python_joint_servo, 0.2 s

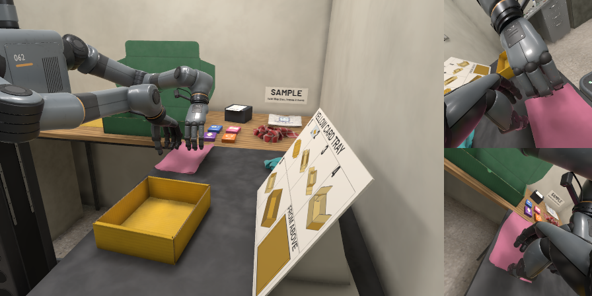R joints 64 42 -76 115 64 -48 11, 461 99 83, 1 2 -100, 21 98 2, 37, tips 17 20 124, 26 74 124, 6 73 125, -15 73 121. L joints 37 51 -33 104 89 -73 -41, 551 134 92, 0 -2 -100, -11 99 -2, 37, tips 17 -20 123, 26 -73 125, 6 -73 125, -15 -74 121. Torso joints 632. Base. Camera 803 -809 444, -15 92 -35, 99 16 1
right.servo_j([1.123, 0.728, -1.320, 2.014, 1.122, -0.831, 0.187])
right.gripper.move(0.037)
right.move_thumb(0.017, 0.020, 0.124)
right.move_index(0.026, 0.074, 0.124)
right.move_middle(0.006, 0.073, 0.125)
right.move_ring(-0.015, 0.073, 0.121)
left.servo_j([0.646, 0.894, -0.582, 1.815, 1.547, -1.281, -0.718])
left.gripper.move(0.037)
left.move_thumb(0.017, -0.020, 0.123)
left.move_index(0.026, -0.073, 0.125)
left.move_middle(0.006, -0.073, 0.125)
left.move_ring(-0.015, -0.074, 0.121)
torso.move(0.632)
base.move(0.000, 0.000, 0.000)

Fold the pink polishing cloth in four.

right.servo_j([1.151, 0.716, -1.321, 1.978, 1.234, -0.830, 0.051])
right.move_thumb(0.017, 0.019, 0.123)
right.move_index(0.026, 0.073, 0.125)
right.move_ring(-0.015, 0.074, 0.121)
left.servo_j([0.692, 0.847, -0.615, 1.758, 1.561, -1.316, -0.785])
left.gripper.move(0.038)
